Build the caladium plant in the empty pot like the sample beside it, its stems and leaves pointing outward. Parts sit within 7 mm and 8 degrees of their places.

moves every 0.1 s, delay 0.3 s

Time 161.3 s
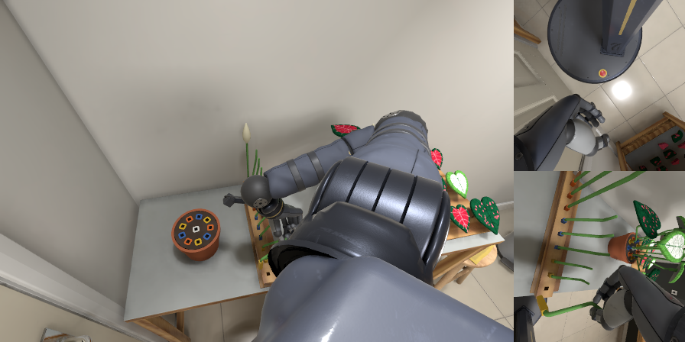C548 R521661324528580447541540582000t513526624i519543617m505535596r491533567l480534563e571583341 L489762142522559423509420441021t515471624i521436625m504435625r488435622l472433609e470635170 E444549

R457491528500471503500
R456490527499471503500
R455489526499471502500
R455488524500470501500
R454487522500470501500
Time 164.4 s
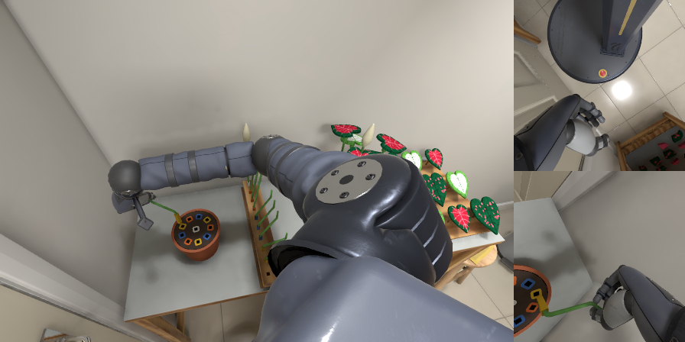C549 R420651348517579559411538474000t513526624i519543617m505535596r491533567l480534563e510598343 L489762142522559423509420441021t515471624i521436625m504435625r488435622l472433609e469635169 E444549

R500506499500499500500
R500506499500498500500
R500506499
R501506499500499499500
R501506499500499499500
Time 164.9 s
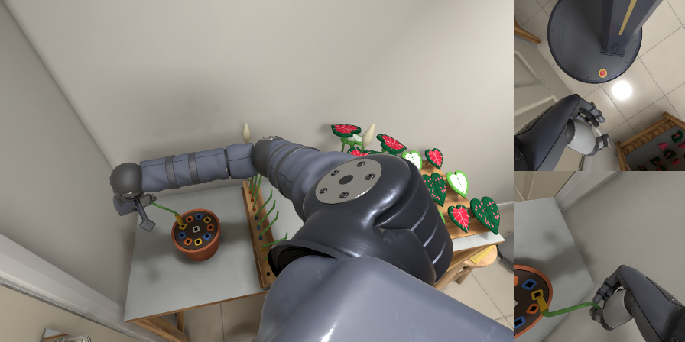C549 R420653348516578560412539473000t513526624i519543617m505535596r491533567l480534563e510599342 L489762142522559423509420441021t515471624i521436625m504435625r488435622l472433609e469635169 E444549

R500505500500499500500
R500505500
R500505500
R500505500
R500504500
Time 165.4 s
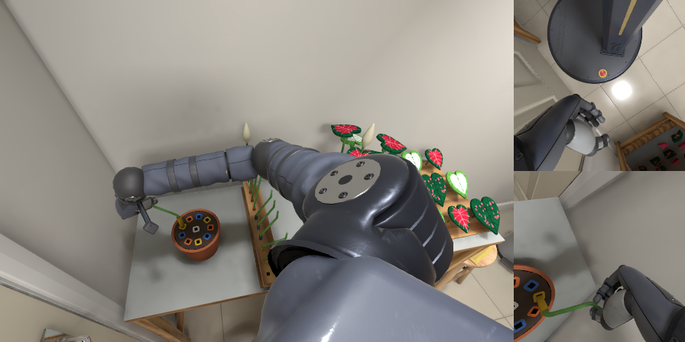C549 R420656348515578560413540470000t513526624i519543617m505535596r491533567l480534563e510600342 L489762142522559423509420441021t515471624i521436625m504435625r488435622l472433609e469635169 E444549

R500503500
R500501500
hold
hold
R500504500
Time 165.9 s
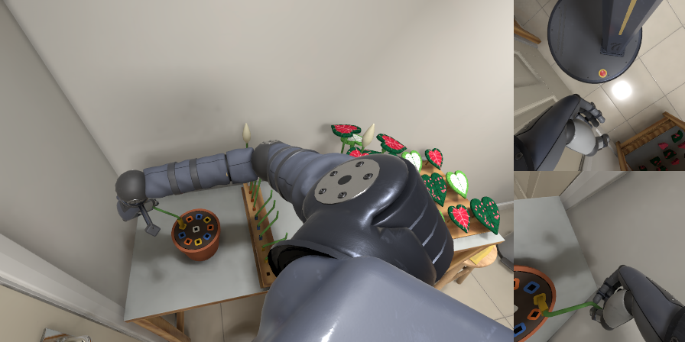C549 R420659348515578560413540470000t513526624i519543617m505535596r491533567l480534563e510601341 L489762142522559423509420441021t515471624i521436625m504435625r488435622l472433609e469635169 E444549

R500509500
R500513500
R500513500
R500511500
R499508500
R499506500
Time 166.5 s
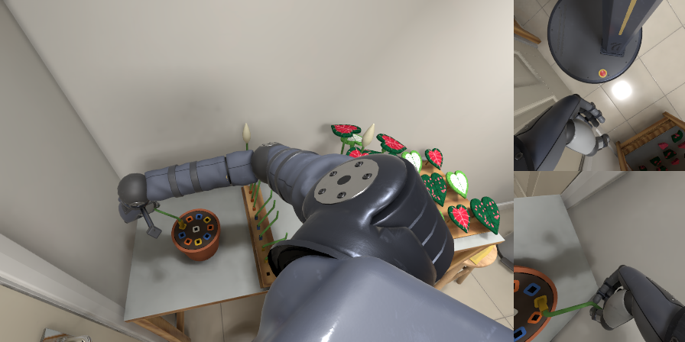C549 R420662348515578560413540470000t513526624i519543617m505535596r491533567l480534563e510602340 L489762142522559423509420441021t515471624i521436625m504435625r488435622l472433609e469635169 E444549

R500505500
R500503500
hold
hold
Rt503493501
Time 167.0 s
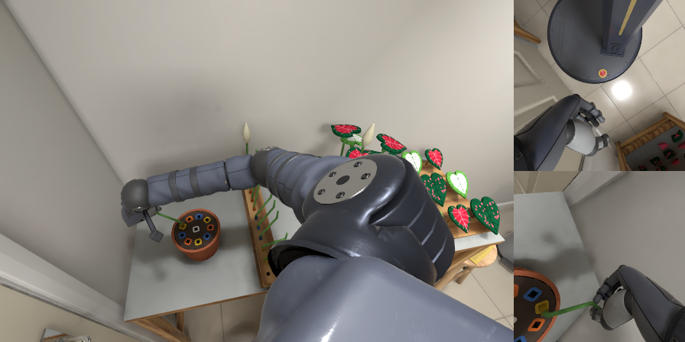C549 R420667348515578560413540470000t513526624i519543617m505535596r491533567l480534563e509604339 L489762142522559423509420441021t515471624i521436625m504435625r488435622l472433609e469635169 E444549

Rt503492501
Rt503492501
Rt501492500i500498499
R500500500t499494500i500500499
Rt499495500
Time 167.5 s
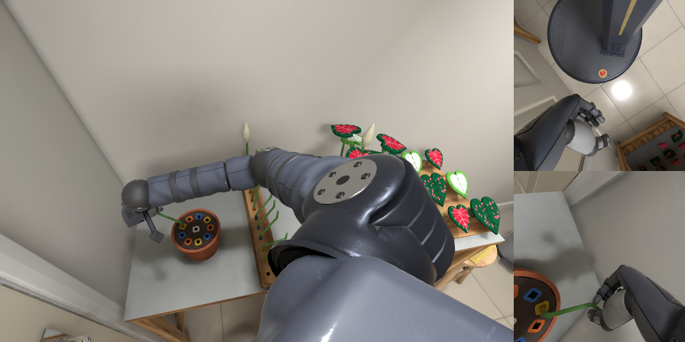C549 R420667348515578560413540470003t515520625i519541616m505534596r491533567l480534563e509604339 L489762142522559423509420441021t515471624i521436625m504435625r488435622l472433609e469635169 E444549

Ri500501500
hold
Rt500499500
hold
hold
R498496499t500501499
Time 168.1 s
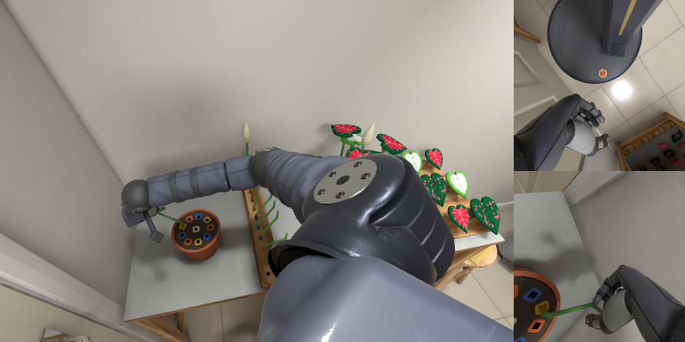C549 R420667348515578560413540470010t515512625i519541615m505534596r491533567l480534563e509604339 L489762142522559423509420441021t515471624i521436625m504435625r488435622l472433609e469635169 E444549

R496491498e496494503
R496481499
R499472500
R501467500
R503467500499501500500
R516474500497509499500
R531483499496518498500
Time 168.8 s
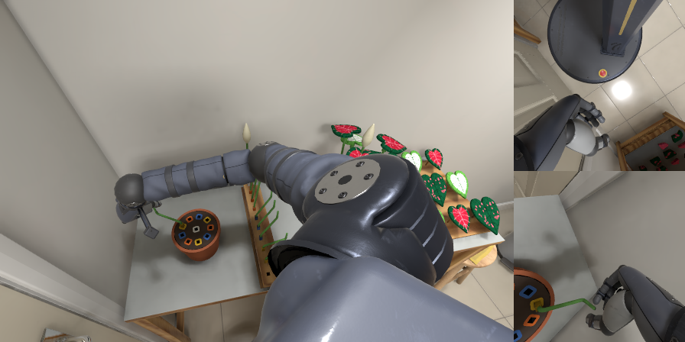C549 R419660347515578560413540470010t515513624i519541615m505534596r491533567l480534563e509601341 L489762142522559423509420441021t515471624i521436625m504435625r488435622l472433609e470635170 E444549

R541492497495524498500
R544497497494527499500
R545500496493528499500
R545502495494528500500
R544504495494529500500
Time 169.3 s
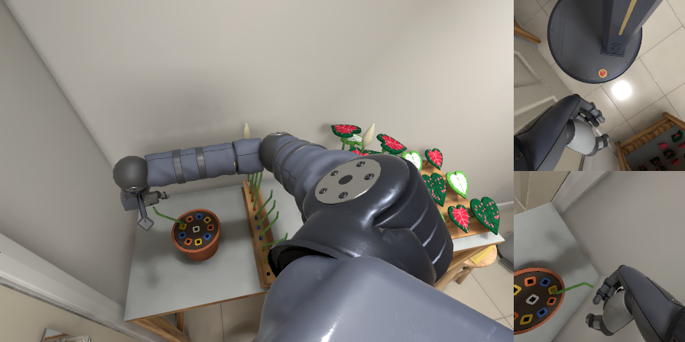C549 R428648347526581553410540484010t515513624i519541615m505534596r491533567l480534563e516598344 L490762142522559423509420441021t515471624i521436625m504435625r488435622l472433609e470635170 E444549

R544505494494529501500
R543505493495529501500e531497500
R543506493497528501500e531495500
R542506493498528501500
R541507492498529501500
